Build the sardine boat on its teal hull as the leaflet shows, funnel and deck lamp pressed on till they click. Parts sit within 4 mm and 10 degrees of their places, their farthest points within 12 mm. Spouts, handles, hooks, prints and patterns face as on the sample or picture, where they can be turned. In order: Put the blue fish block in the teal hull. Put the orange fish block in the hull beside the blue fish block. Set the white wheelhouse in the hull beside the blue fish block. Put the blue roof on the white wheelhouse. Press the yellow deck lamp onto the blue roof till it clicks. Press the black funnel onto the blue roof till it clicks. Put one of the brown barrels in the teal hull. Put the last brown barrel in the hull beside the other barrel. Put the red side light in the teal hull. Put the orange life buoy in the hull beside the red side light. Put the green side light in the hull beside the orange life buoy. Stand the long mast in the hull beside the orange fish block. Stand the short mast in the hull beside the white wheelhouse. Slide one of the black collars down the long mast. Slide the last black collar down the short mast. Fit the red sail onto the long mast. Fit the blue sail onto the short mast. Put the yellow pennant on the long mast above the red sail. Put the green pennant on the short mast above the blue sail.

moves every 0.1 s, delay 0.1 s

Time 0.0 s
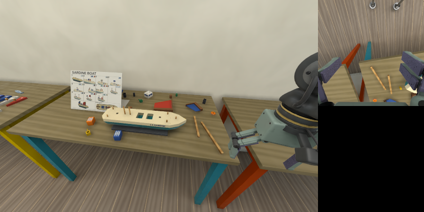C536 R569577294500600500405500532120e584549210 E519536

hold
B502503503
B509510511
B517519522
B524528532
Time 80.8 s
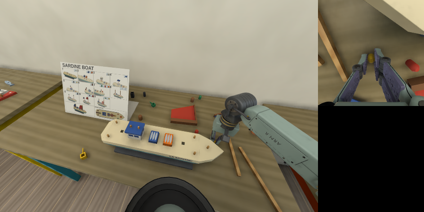C545 R570630322500600500408500539014e595571235 E512544

hold
hold
R500488500
R499473500
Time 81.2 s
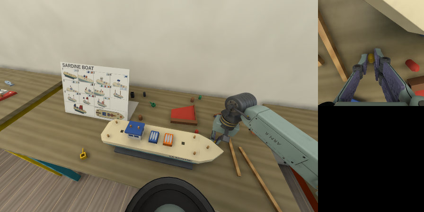C545 R570630322500600500408500539014e595571235 E512544

R493458499
R484449499500499500500
R474444499500497500500
R467444499500497500500
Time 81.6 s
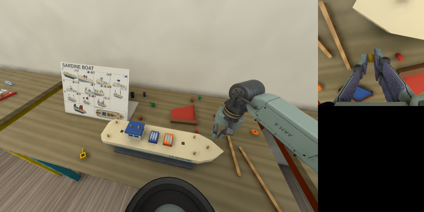C545 R566611322500600501408500538014e593560237 E512544

R463447498499497500500
R460449498499496500500e491467517
R456454498499496501500e489467518
R453463499500496501500e489471520
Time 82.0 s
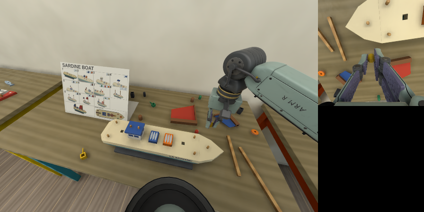C545 R552591321501600501406500534014e590550241 E512544

R449472499500496501500e490477524
R447482498499496501500e494490534
R443491498499496501500e493492539
R438497498500496501500e490493546
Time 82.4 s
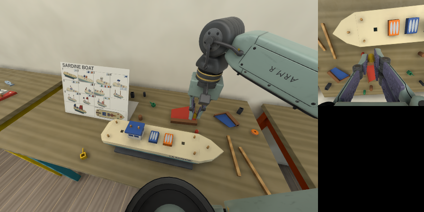C545 R531578320500600500404500529014e586540252 E512544

R434499497500497501500e486492551
R434500497500497501500e481497560
R435502498500497501500e477503566
R437504498500497501500e472507567
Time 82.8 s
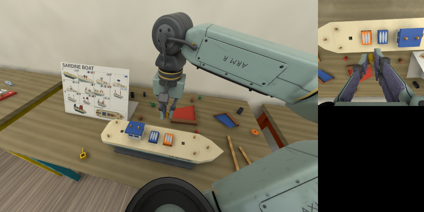C545 R501577319500600500403500524014e577537281 E512544

R448512498500497501500e472508555
R461520499e478506537
R478525500
R491524500
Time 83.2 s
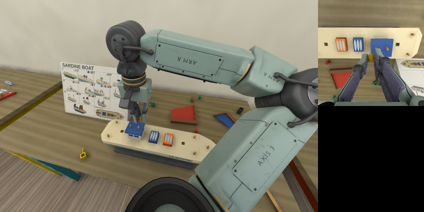C545 R483582318500600500402500520014e568539296 E512544

R498516500
hold
hold
hold
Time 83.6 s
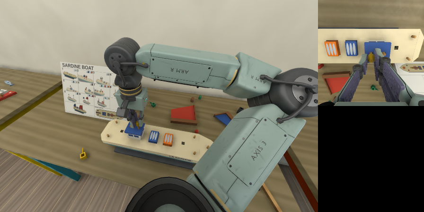C545 R480589318499600500402499520014e568541298 E512544

R501505501
R501510501
R500511500
R500510500
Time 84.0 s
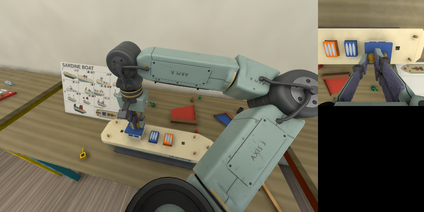C545 R480591318499600500402499520014e568542298 E512544

hold
R500502500
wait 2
R500503500
R500507500e500510507
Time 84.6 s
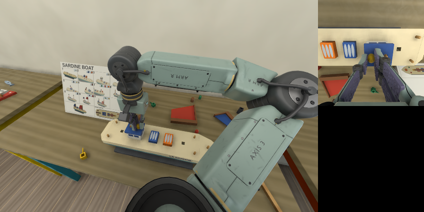C545 R480593318499600500402499520014e569543299 E512544

R500508500e500516510
R500511500499500500500e500517510
hold
R500510501
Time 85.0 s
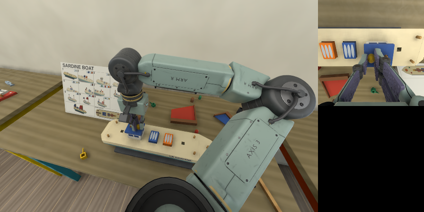C545 R480594318499600500402499520014e569547302 E512544

hold
hold
R500504501
R500499501
hold
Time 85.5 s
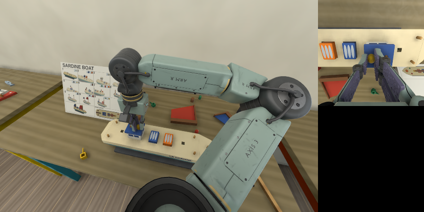C545 R480594318500600499402500520013e569547302 E512544

R500498501
hold
hold
R500498501501500500512
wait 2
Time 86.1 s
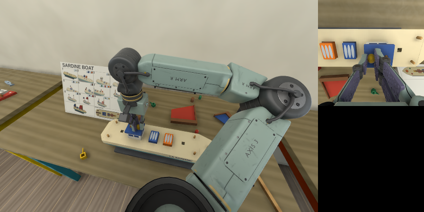C545 R480594318500600500402500520015e568547302 E512544

hold
hold
hold
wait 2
R500489500
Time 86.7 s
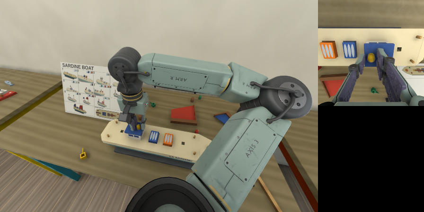C545 R480594318500600500402500520026e568547302 E512544

R500478501500501500500
R500470508500506500500
R499471517499512500503
R498477532499520500500
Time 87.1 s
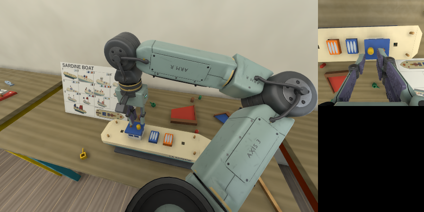C545 R480584320500600500403499526026e567544301 E512544

R497487544500526500504e485487507
R496495549501530499500e483493512
R496499548501532499500e483503519
R497501547501532500500e483504518
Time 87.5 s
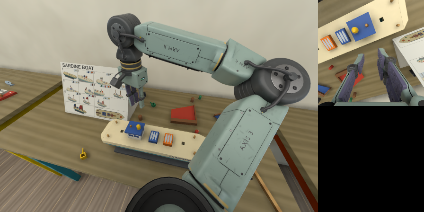C545 R479579338500600500420500560030e561538304 E512544

R497501548500533500504
R497501550501533500500e479500517
R496501551501533500503e477506521
R496503555501530500500e473507522
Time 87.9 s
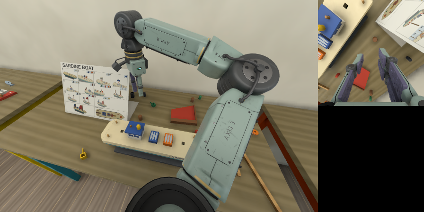C545 R477579359500600499457501590035e553539311 E512544

R496506560501527499500
R496511561501517499500
R496517559
R496525557
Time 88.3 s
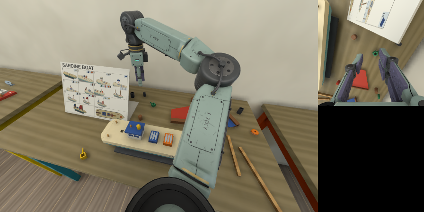C545 R475582383500600499488501599036e539542321 E512544

R496533555
R496539549502500500500
R497543545
R497545537
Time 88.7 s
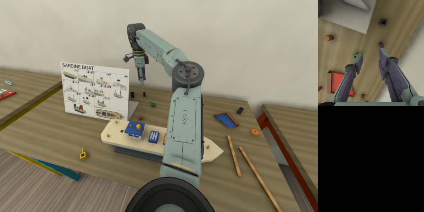C545 R473597407500600499488501599036e519554332 E512544

R498547529
R498540517
R499530507
R500517502
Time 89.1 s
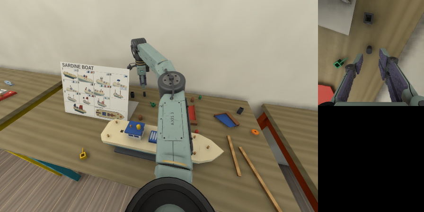C545 R473612415500600499488501599036e512562334 E512544

hold
hold
hold
R500508497
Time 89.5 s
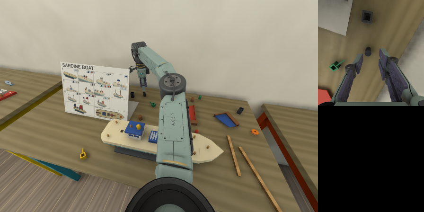C545 R473615415500600500488500599036e513564335 E512544

R501516494
R502522495
R501522498
R500521499
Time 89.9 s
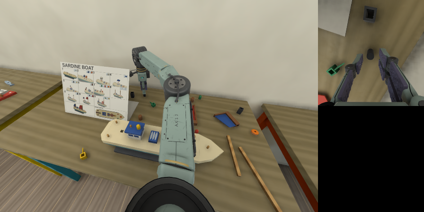C545 R473622414500600500488500599036e517566335 E512544

R499518500
R500511500
R500504500
hold
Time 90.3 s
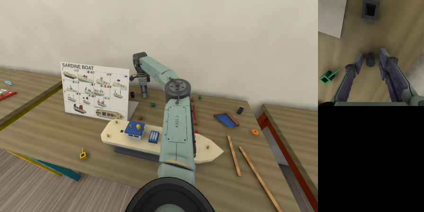C545 R473628413500600500488500599036e518569335 E512544

R500500500499500500464
hold
hold
hold
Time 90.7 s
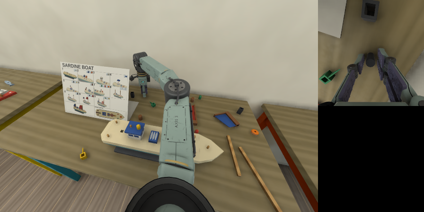C545 R473628414500600499488501599026e518569335 E512544

hold
hold
hold
hold
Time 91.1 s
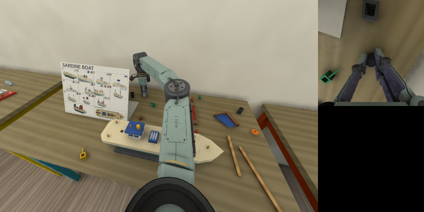C545 R473628414500600499488501599016e518569335 E512544

hold
hold
R500488500
R500474499
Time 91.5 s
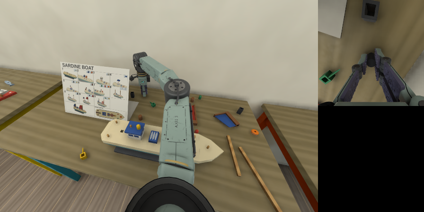C545 R473628413500600499488501599015e518569335 E512544

R500458494
R500447488500499500500
R500441482500498500500
R500439478500498500500
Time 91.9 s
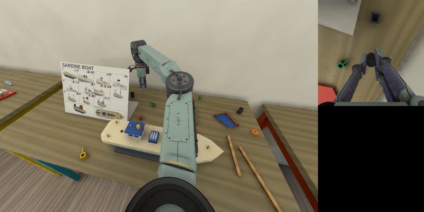C545 R473609410500600500487500599015e519561334 E512544

R499441475499498500500
R499442474499498500500
R499442472499497500500
R500444470499497500500
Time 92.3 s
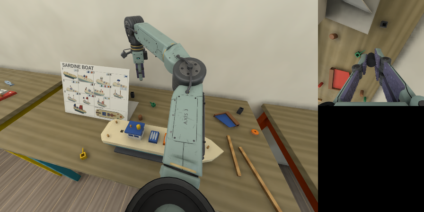C545 R473584399500600500484500599015e523548329 E512544

R499446466499497500500
R499450462499497500500
R499458458499497500500
R499466453499497500500
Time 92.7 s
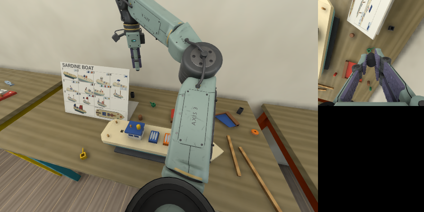C545 R473561384500600500479500598015e527536322 E512544

R499478448499497500500
R499490445499497500500
R498501441499497500500
R498510438498497500500e532508489
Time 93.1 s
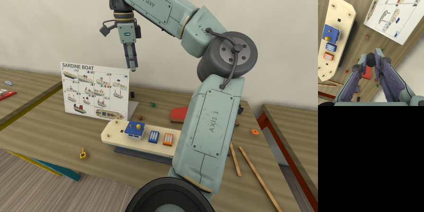C545 R472553362501600501475499597015e537529314 E512544

R499518439498498501500e531514492
R499526443498498501500
R499534445498498500500
R498540449499497500500
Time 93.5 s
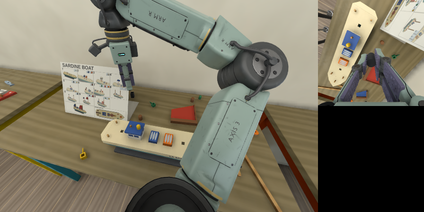C545 R472562337501600501471500596015e550532309 E512544

R498546457
R499548466498499501500
R499540480498499501500
R499530491
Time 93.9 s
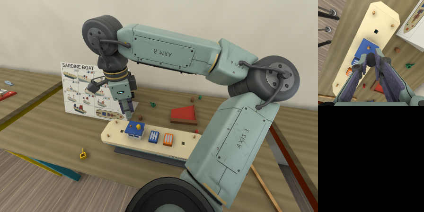C545 R472581320501600500469500595015e558538306 E512544

R500516498
R500506500
hold
hold
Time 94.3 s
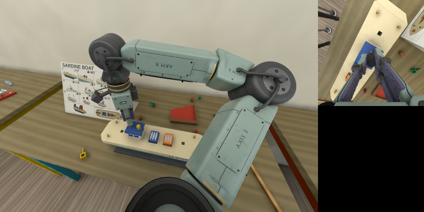C545 R472587319500600499468501595015e560541307 E512544

R500504500
R499509500
R499511501
R500510500
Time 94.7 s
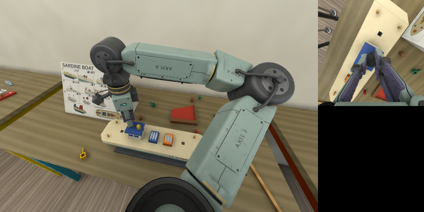C545 R472589319500600499468501595015e560542307 E512544

R500507500
R500503500
hold
hold
R500503500
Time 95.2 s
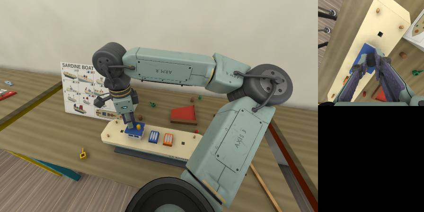C545 R472592319500600499468501595015e560543308 E512544

R500506500
R500508500
R500509500
R500509500
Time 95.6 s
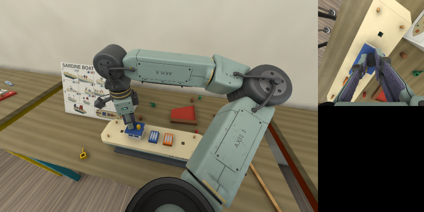C545 R472593320500600500468500595015e560544308 E512544

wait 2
R500504501
R500499501
R500498500
hold
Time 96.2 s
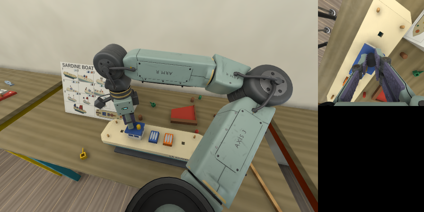C545 R472593319500600499468501595015e561544308 E512544

hold
R499498500500500500512
hold
hold
hold
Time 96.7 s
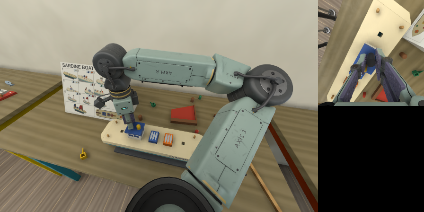C545 R472592319500600500468500595023e560543308 E512544

hold
hold
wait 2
R501489501
R501477501
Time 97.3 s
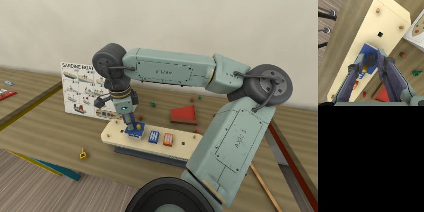C545 R472592319500600499468501595028e560543308 E512544

R500468503
R500466507500501500505
R500475518500502500500
R501485529500503500508
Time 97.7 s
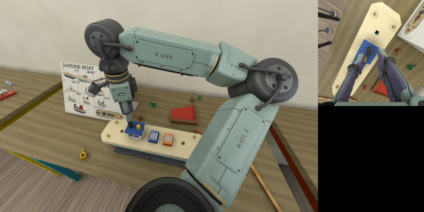C545 R472579322500600500469500595031e559539307 E512544

R502495541500504500500
R502500548500504500504
R502506544500504500500
R501513535501504500500
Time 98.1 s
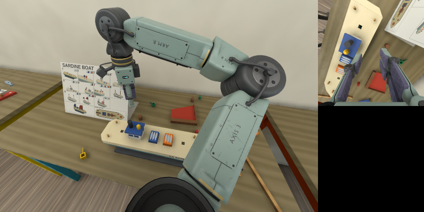C545 R472576339500600499474501597040e555539310 E512544

R501525531501505500500
R501536529501505500500
R501547526501505500500
R501553522501506500503
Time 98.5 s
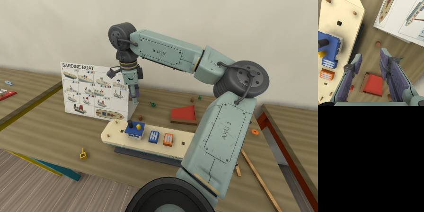C545 R473591353500600499482501598040e553546315 E512544

R500554517501505500500
R500551513501504500500
R500542507
R500529502
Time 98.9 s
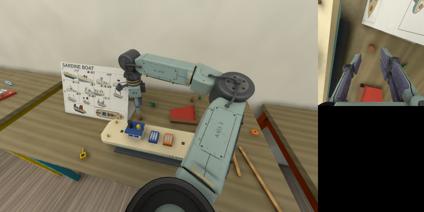C545 R473610359500600499488501599043e553554318 E512544

R500515500
hold
hold
hold
R500512499
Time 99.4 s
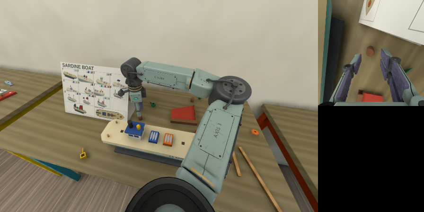C545 R473616359500600500488500599043e554557319 E512544

R500524499
R500529499
R500526499
R500516499
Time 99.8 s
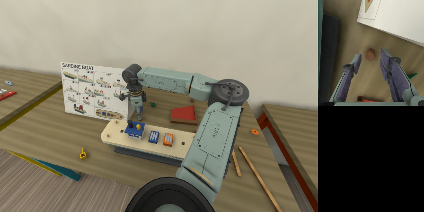C545 R473624359500600500488500599043e554561320 E512544

hold
hold
R500499500500500500460
R500500500500500500460
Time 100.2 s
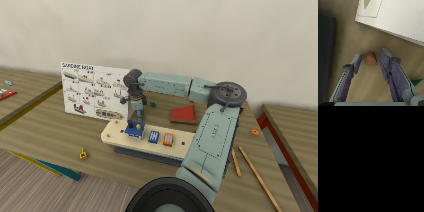C545 R473628359500600500488500599043e555563320 E512544

R500500500500500500460
R500500500500500500461
hold
hold
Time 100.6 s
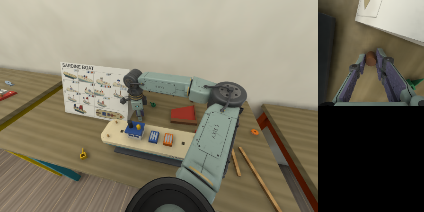C545 R473628359500600500488500599023e555563320 E512544

hold
hold
hold
hold
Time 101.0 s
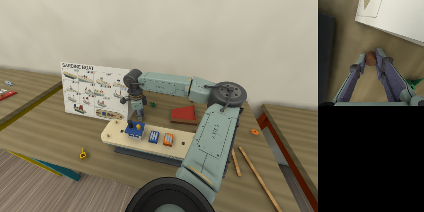C545 R473628359500600500488500599022e555563320 E512544

R500489500
R500478500
R497471497500499500500
R493470492500498500500
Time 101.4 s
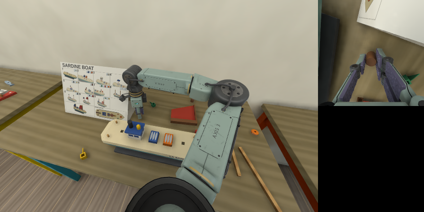C545 R473622359500600500488500599022e554561320 E512544

R486467485500496500500
R479463478499494500500
R473462471499492500500
R469462467500492500500
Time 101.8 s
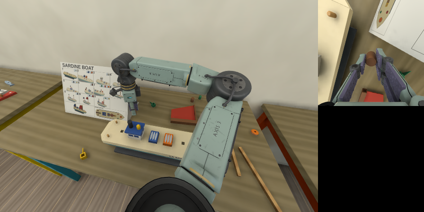C545 R466607351500600500481500598022e551554319 E512544

R469466466500492500500
R472473469499493500500
R477484476499495500500
R482495482
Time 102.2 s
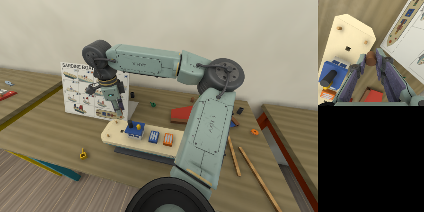C545 R453594337500600500470500595022e543545321 E512544

R490508490500499501500
R496516495500499501500
R499512499
R500504500
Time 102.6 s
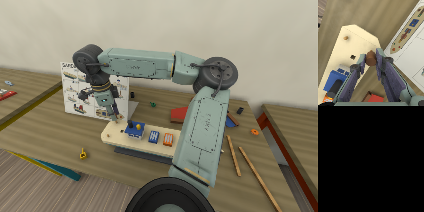C545 R450597333499600500468500595022e539545322 E512544

hold
hold
R500505501
R500510501499500499500
R500512500
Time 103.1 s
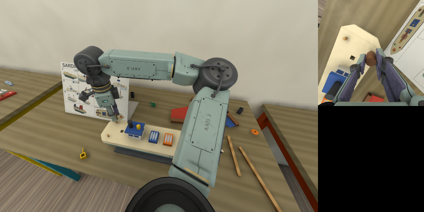C545 R450598334499600500468500595022e540546323 E512544

R500512500500500500500
R500512500
R500511500
R500507500
